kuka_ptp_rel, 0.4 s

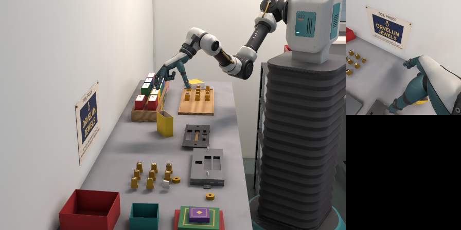R joints 41 7 85 -8 -83 55, 644 -307 237, 33 27 -91, 63 -77 0, 96, tips 15 -12 123, 23 105 124, 6 107 125, -10 41 66, -21 39 59. Torso joints 387. Base. Camera 2059 693 738, -77 -54 -34, -58 82 0

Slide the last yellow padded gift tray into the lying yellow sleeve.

SET_base({forward 11.8, left 2.8, turn_left -8.94})
